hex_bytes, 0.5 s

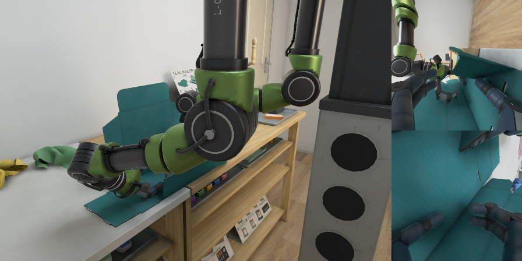R -114 412 831, -62 74 -27, -67 -67 -32, 42, tips 0 -30 129, 12 29 131, -12 29 131. L -107 371 710, 65 16 74, -10 99 -12, 69, tips 0 43 144, 12 -43 145, -12 -43 145. Base. Camera 436, 0 32 95, 100 1 0

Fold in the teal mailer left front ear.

7FD80280580080080087B8008008008008008008008008006DC85E3488AF6049C36D780080C7FA8008008008008008007FC801801
